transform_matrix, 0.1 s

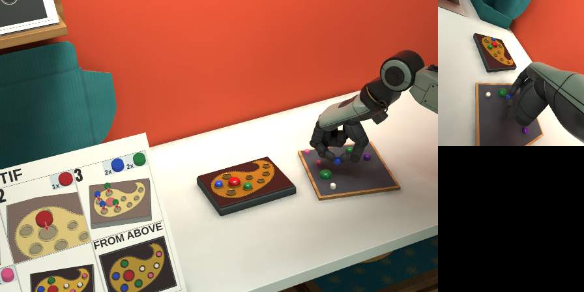R 438 381 47, 1 0 -100, 61 79 1, 2, tips 22 40 129, 24 69 131, 8 52 80, -13 50 71. Camera -843 790 899, 85 -10 -51, -16 -99 -7
matrix: -0.791 0.612 0.006 0.438 0.612 0.791 0.002 0.381 -0.003 0.005 -1.000 0.047; gripper: 0.002; thumb: 0.022 0.040 0.129; index: 0.024 0.069 0.131; middle: 0.008 0.052 0.080; ring: -0.013 0.050 0.071

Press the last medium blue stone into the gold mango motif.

matrix: -0.819 0.573 0.002 0.433 0.573 0.819 0.004 0.431 0.001 0.004 -1.000 0.058; gripper: 0.000; thumb: 0.023 0.045 0.126; index: 0.025 0.064 0.129; middle: 0.008 0.052 0.077; ring: -0.013 0.050 0.069
